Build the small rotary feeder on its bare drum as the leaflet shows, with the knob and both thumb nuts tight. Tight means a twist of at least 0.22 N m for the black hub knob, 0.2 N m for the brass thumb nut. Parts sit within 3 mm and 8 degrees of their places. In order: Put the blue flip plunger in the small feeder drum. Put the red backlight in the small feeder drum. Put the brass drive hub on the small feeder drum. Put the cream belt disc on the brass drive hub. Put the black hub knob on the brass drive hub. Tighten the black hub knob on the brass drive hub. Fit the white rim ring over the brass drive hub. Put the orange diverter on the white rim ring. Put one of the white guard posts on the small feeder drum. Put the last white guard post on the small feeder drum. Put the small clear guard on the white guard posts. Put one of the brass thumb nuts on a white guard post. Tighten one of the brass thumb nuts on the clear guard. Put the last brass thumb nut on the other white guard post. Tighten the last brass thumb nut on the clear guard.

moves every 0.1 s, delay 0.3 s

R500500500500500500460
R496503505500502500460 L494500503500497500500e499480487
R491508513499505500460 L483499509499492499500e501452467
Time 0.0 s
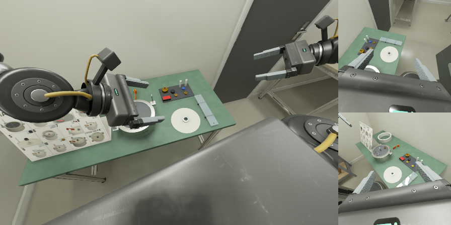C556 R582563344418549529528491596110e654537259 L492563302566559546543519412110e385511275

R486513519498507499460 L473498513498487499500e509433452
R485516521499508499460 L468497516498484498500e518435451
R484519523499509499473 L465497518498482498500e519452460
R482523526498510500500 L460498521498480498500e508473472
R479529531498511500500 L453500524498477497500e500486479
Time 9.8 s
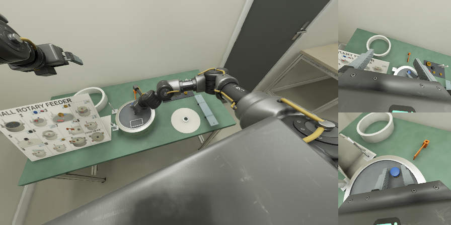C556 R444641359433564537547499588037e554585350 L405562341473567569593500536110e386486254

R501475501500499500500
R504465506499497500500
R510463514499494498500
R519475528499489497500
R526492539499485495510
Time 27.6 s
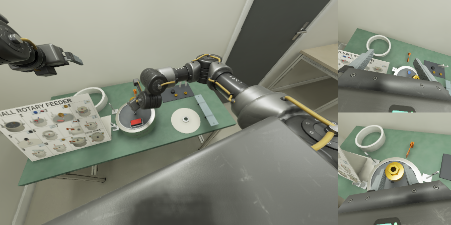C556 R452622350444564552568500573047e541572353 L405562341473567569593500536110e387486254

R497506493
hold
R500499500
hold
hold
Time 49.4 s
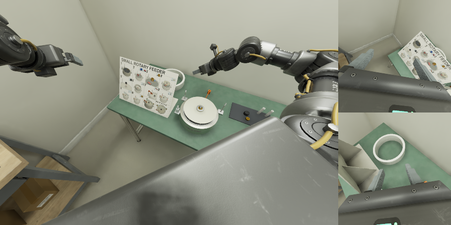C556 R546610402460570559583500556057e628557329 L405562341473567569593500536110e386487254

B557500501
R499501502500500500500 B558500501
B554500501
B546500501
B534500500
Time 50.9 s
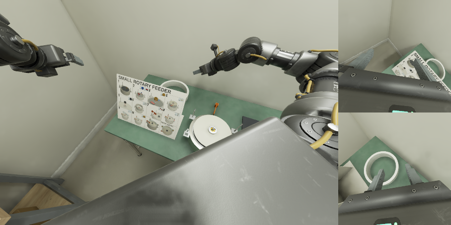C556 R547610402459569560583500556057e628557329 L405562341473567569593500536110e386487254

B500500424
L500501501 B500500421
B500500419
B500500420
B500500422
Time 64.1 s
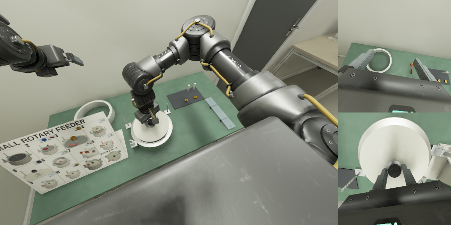C556 R477635323500600500434500425041e525543351 L405562341473567569593500536110e386487254

R500499500500445500500
R501500500500445500500
R500500500500445500500e498491498
R500500500500445500500
R500499499500445500500
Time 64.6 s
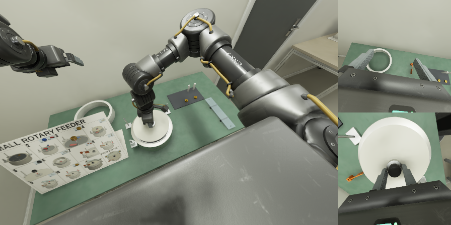C556 R477635323500600500524500403041e524539350 L405563341473567569593500536110e386487254

R500499499500445500500e496491497
R500500500500445500500
R500500500500444501500
R501500500500445501500e498491497
R501500500500444500500
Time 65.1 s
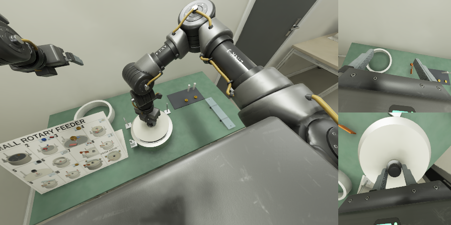C556 R477635323500600500595500468041e523535348 L405562341473567569593500536110e386487254

R500500500500444500500
R500500500500444500500
R500499500500445500500e495489495
R500500500500445500500
R500500500500445501500
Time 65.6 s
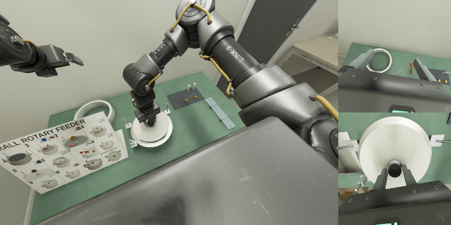C556 R477635323500600500577500564041e521530347 L405562341473567569593500536110e386487254

R500500500500445501500
R500500500500445500500e495490495
R501500500500445500500
R500499500500445500500
R500500500500445500500
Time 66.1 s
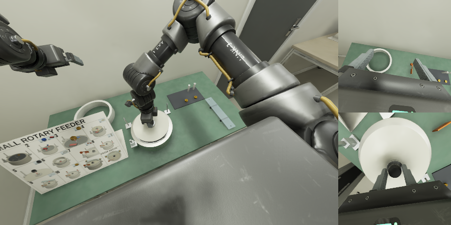C556 R477635323500600500487500599041e519526345 L405562341473567569593500536110e386487254

R500500500500445500500e499498499
R500499500500445500500
R500500500500445500500
R500500500500444500500
R500500500500444500500
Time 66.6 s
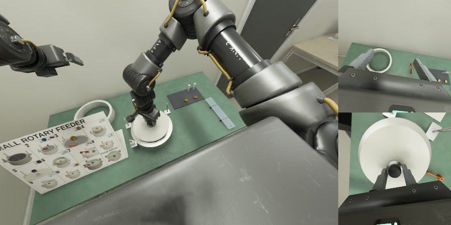C556 R477635323500600500409500542041e517522343 L405562341473567569593500536110e386487254

R501499500500449500500
R500500500500467500500
R500500500500488500500
hold
R501500500500500500460
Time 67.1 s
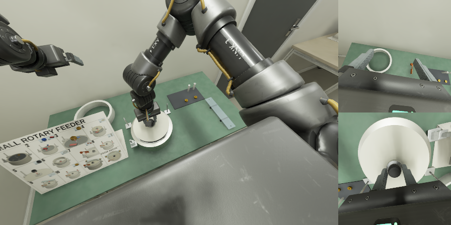C556 R477635323500600500413500450041e516519341 L405562341473567569593500536110e386487254

hold
hold
hold
hold
hold
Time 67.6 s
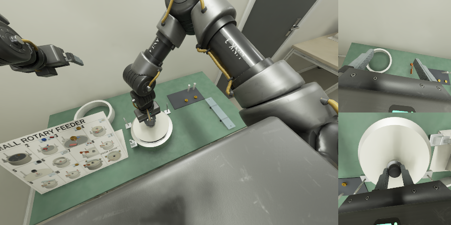C556 R477635323500600500416500446032e515519340 L405562341473567569593500536110e386487254

R500500500500523500500
R500500499500545500500
R500500499500554500500e504508505
R500500499500554500500
R500500499500555500500
R500500499500555500500e505507505
R500500499500555500500
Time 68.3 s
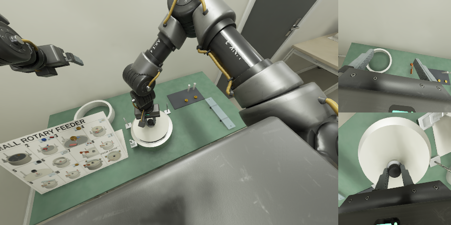C556 R477635323500600500400500494032e517521342 L405562341473567569593500536110e386487254

R500500499500554500500
R500500499500555500500
R500500499500555500500e504507504
R500500499500554500500
R500500500500555500500
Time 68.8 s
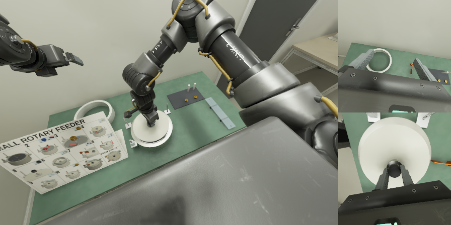C556 R477635323500600500441500580032e519526345 L405562341473567569593500536110e386487254

R500500500500555500500
R500500500500555500500e503507503
R500500500500554500500
R500500499500554500500
R500500500500554500500
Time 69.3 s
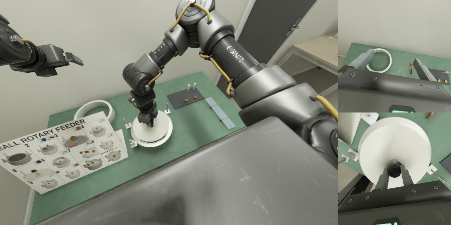C556 R477635323500600500536500593032e522531347 L405562341473567569593500536110e386487254

R500500500500555500500e502508502
R500500500500555500500
R500500500500555500500
R500500500500555500500e501507501
R500500500500555500500
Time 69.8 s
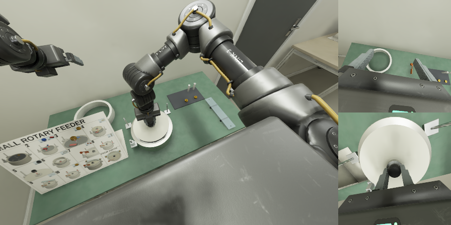C556 R477635323500600500598500521032e523535349 L405562341473567569593500536110e386487254

R500500500500555500500
R500500500500555500500
R500500500500555500500e501507501
R500500500500555500500e500498500
R500500500500554500500e499494499
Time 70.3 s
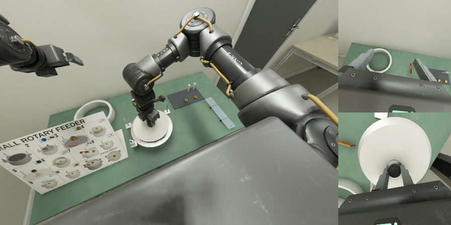C556 R477635323500600500571500429032e524539350 L405562341473567569593500536110e386487254

R500500500500555500500
R500500500500555500500
R500500500500551500500e502505502
R500500500500533500500
R500500500500513500500
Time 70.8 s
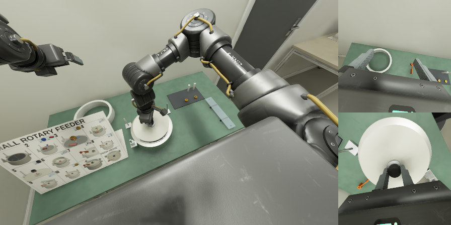C556 R477634323500600500479500402032e525540350 L405562341473567569593500536110e386486254

hold
hold
R500500500500500500510
R500500500500500500509
hold
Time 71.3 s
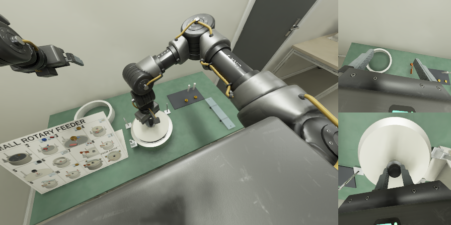C556 R477635323500600500435500424032e525542350 L405562341473567569593500536110e386487254

hold
R500499499500496500500
R500499499500478500500
R500500500500458500500
R500500500500448500500e499492499
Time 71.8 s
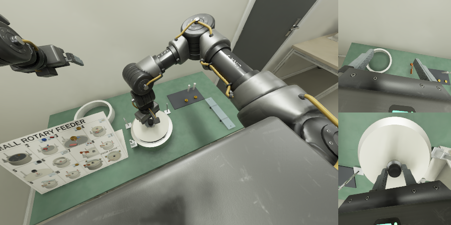C556 R477635323500600500435500424041e525542350 L405562341473567569593500536110e386487254

R500500500500445500500
R500500500500445500500
R500500499500445500500e497491498
R500499500500445500500
R500499500500445500500
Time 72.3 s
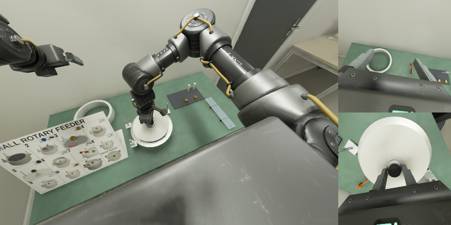C556 R477635323500600500500500400041e524539350 L405562341473567569593500536110e386487254

R501500500500445500500e497491497
R500500500500445500500
R500500500500445500500
R500500499500445500500e497491497
R501499500500446501500
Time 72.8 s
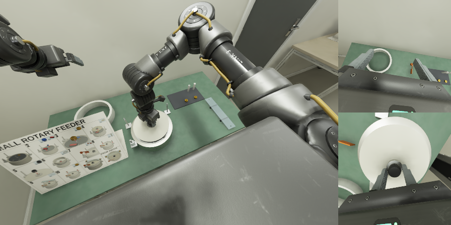C556 R477635323500600500584500446041e523535349 L405562341473567569593500536110e386487254

R500499500500445501500
R500500500500445500500e497490497
R500500500500445500500
R500500500500446500500
R500500500500446500500e495491495
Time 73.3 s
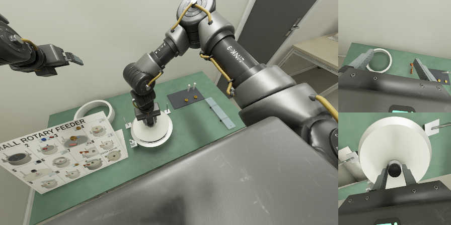C556 R477635323499600500591501541041e522530347 L405562341473567569593500536110e386487254

R500500500500445500500
R500499500500445500500
R501500500500445500500
R500500500500446501500e496489495
R500500500500446501500
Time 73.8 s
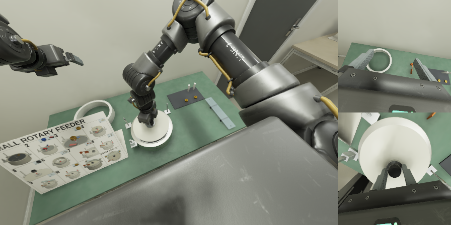C556 R477635323500600500514500599041e519526345 L405562341473567569593500536110e386487254

R500499500500446500500e498497498
R500500500500445500500e501502501
R500500500500446500500
R501500500500445500500
R500499500500445500500
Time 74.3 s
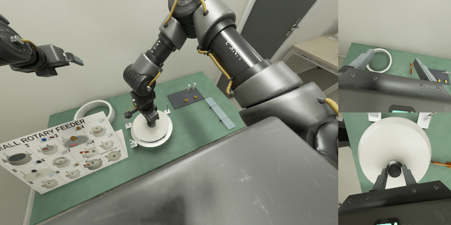C556 R477635323500600500425500566041e517522342 L405562341473567569593500536110e386487254

R500500500500446500500
R500500500500449500500
R500500500500467500500
R500500500500488500500
hold
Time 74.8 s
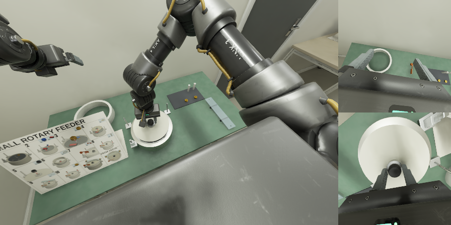C556 R477635323500600500404500473041e516520341 L405562341473567569593500536110e386487254

R500500499500500500460
hold
hold
hold
R500499500
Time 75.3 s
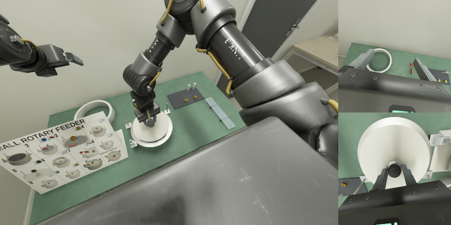C556 R477635323500600500416500446041e515519340 L405562341473567569593500536110e386487254

hold
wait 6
R500499500500522500500e501500501
R500499500500545500500
R500499500500554500500
R500499500500555500500
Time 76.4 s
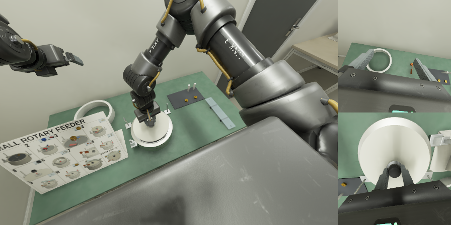C556 R477635323500600500416500446033e515519340 L405562341473567569593500536110e386487254

R500499500500554500500
R500499500500555500500e504507504
R500499500500555500500
R500499500500555500500
R500499500500555500500
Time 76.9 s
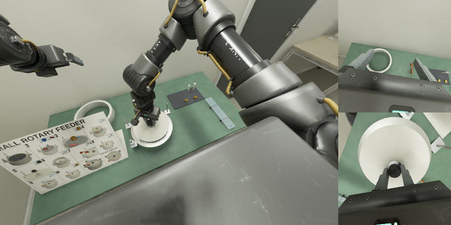C556 R477635323500600500405500533033e517523343 L405562341473567569593500536110e386487254

R500499500500555500500e504506504
R500499500500555500500
R500499500500554500500
R500499500500555500500
R500499500500555500500e504506503
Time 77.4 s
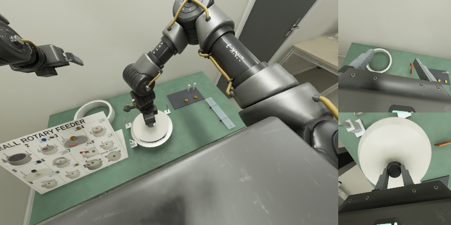C556 R477635323500600500477500597033e520527345 L405562341473567569593500536110e386487254

R500499500500555500500
R500499500500554500500
R500499500500555500500
R500499499500555500500e503506503
R500499499500555500500
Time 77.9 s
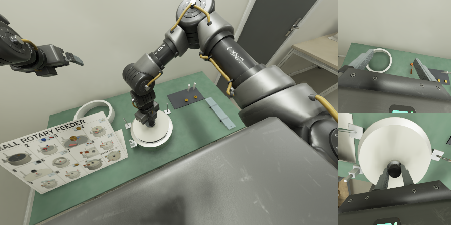C556 R477635323500600500569500572033e522531347 L405562341473567569593500536110e386487254

R500499499500555500500
R500499499500555500500
R500499500500554500500e503505502
R500499500500555500500
R500499500500555500500
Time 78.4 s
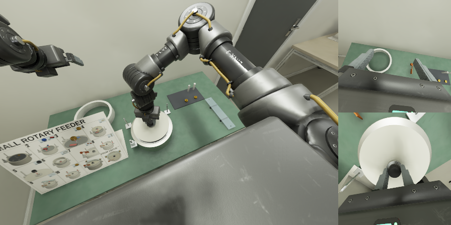C556 R477635323500600500598500481033e523537349 L405562341473567569593500536110e386487254

R500499500500555500500
R500499500500555500500e501505501
R500499500500555500500e500494500
R500499500500554500500e499493499
R500499500500555500500
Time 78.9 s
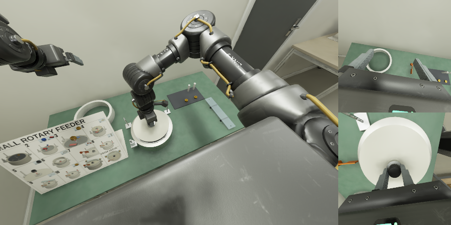C556 R477635323500600500538500407033e525541350 L405562341473567569593500536110e386487254

R500498500500552500500
R500498500500533500500
hold
R500498500500502500500
hold
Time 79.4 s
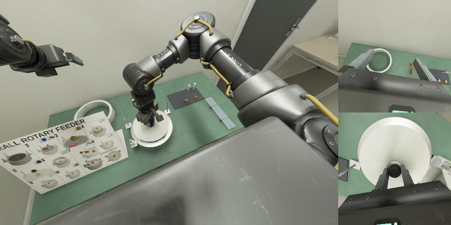C556 R477635323500600500444500417033e525542350 L405562341473567569593500536110e386487254

hold
R500498500500500500510
R500498500500500500508
hold
hold
R500500499500496500500
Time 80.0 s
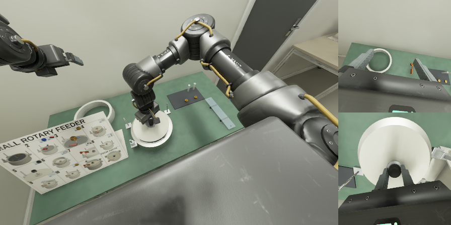C556 R477635323500600500435500424033e525542350 L405562341473567569593500536110e386487254

R500501500500478500500e497494498
R500501500500458500500
R500500500500447500500
R501499499500445500500
R500499499500445500500e499490499
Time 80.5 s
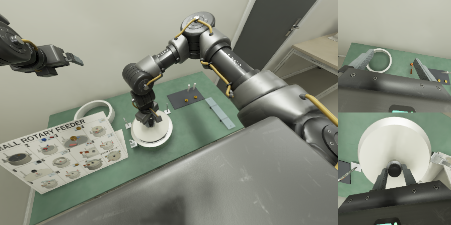C556 R477635323500600500452500412041e525541350 L405562341473567569593500536110e386487254

R500500500500445500500
R500500500500445500500
R500500500500445500500e498491498
R500500500500445500500
R500499500500446500500
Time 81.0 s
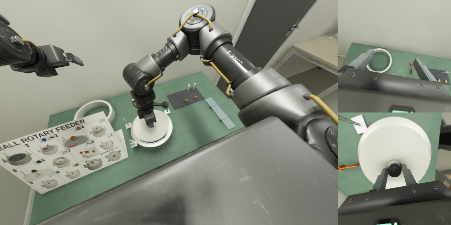C556 R477635323500600500548500412041e524537349 L405562341473567569593500536110e386487254

R501500500500445500500e497490497
R501500500500445500500
R500499500500446501500
R500500499500446501500e496491496
R500500500501445500500
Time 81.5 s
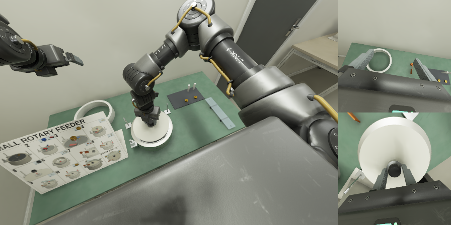C556 R477635323500600500600500493041e522533348 L405562341473567569593500536110e386487254

R500499500500445500500
R500499500500445500500
R500500500500446500500e495491495
R500500500500445500500
R500500500500445500500
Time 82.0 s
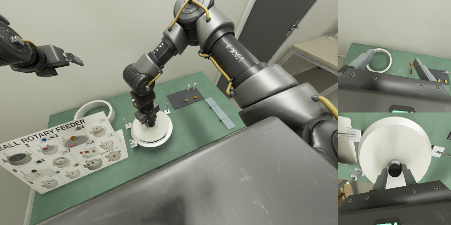C556 R477635323500600500560500580041e520528346 L405562341473567569593500536110e386487254

R500499500500445500500e496491495
R500500500500445500500
R500500500500446500500e499497499
R500500500500445500500
R501500500500445500500
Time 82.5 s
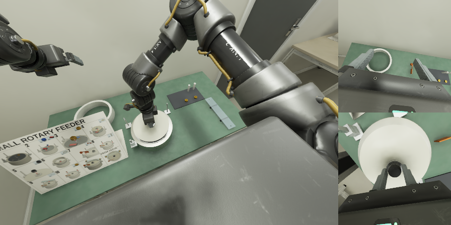C556 R477635323500600500465500594041e518523343 L405562341473567569593500536110e386487254

R500500500500445500500e499499499
R500499500500445500500e503505503
R500500500500445500500
R501500500500446500500
R500500500500449500500
